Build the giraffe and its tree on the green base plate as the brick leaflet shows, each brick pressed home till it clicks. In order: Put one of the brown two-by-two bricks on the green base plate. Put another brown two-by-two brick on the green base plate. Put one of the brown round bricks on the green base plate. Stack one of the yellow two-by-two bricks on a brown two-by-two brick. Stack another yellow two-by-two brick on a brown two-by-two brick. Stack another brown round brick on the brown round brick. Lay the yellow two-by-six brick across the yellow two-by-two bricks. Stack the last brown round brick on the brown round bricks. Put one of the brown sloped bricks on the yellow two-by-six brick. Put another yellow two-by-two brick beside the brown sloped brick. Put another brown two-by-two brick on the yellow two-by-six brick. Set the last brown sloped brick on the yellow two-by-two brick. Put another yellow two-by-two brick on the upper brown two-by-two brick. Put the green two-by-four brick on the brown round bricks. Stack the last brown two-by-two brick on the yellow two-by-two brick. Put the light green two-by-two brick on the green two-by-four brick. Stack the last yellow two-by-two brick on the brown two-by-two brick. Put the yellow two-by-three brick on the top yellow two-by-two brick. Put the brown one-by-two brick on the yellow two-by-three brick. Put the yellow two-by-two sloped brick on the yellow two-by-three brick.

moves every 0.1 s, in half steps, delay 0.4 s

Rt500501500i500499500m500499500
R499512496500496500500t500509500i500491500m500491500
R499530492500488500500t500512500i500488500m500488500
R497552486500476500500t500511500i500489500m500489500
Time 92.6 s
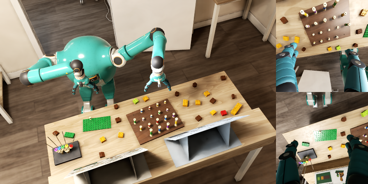C552 R399834515500600500600500508126t500425646i512574647m488574647e325789509 L510832516500600501400500493126t500575645i512426647m488426647e513789588

R495572480500468500500t500508499i500490499m500490499
R494584477500464500500t500507500i500489500m500489500e489550476
R496588476500462500500t500506500i500489500m500489500e490552478
R496588478500462500500t500506500i500488500m500488500e491552480
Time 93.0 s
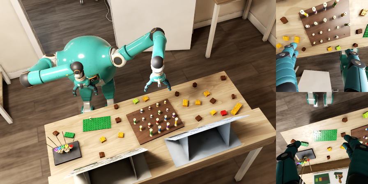C552 R399838514500600500599500514112t500435646i512564647m488564647e325791508 L510832516500600501400500493126t500575645i512426647m488426647e513789588

R496590478500462500500t500507500i500489500m500489500
R495586479500464500500t500508500i500489500m500489500
R495580480500466500500t500508500i500488500m500488500
R497568484499470498500t500509500i500488500m500488500
